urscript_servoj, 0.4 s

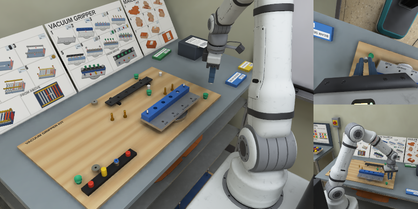R joints 45 20 114 0 46 -68, 390 -326 99, 0 0 -100, -39 92 0, 13. Torso joints 435. Base. Camera -35 549 680, 50 -62 -60, -78 -63 1
servoj([0.7799, 0.3409, 1.9910, 0.0021, 0.8059, -1.1869])
rq_move(226)
set_torso([0.435])
set_base([0.000, 0.000, 0.0000])

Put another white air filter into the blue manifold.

servoj([0.6015, 0.2606, 2.0209, -0.0016, 0.8628, -0.8329])
rq_move(254)
